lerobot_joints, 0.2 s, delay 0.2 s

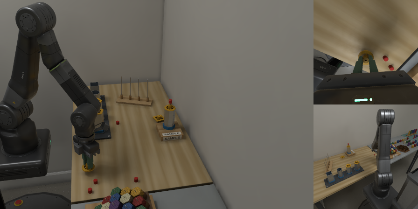R joints 26 31 112 0 37 -60, 349 -213 843, 0 0 -100, 56 -83 0, 17. Torso joints 410. Base. Camera 391 -1177 1672, 20 84 -50, 98 -21 4
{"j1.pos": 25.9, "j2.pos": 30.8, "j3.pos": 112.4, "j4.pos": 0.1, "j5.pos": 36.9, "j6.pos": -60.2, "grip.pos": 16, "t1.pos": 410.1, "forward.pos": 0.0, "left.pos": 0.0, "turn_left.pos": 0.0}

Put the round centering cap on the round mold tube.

{"j1.pos": 20.1, "j2.pos": 18.8, "j3.pos": 110.9, "j4.pos": 0.1, "j5.pos": 50.3, "j6.pos": -52.4, "grip.pos": 7, "t1.pos": 410.2, "forward.pos": 0.0, "left.pos": 0.0, "turn_left.pos": 0.0}
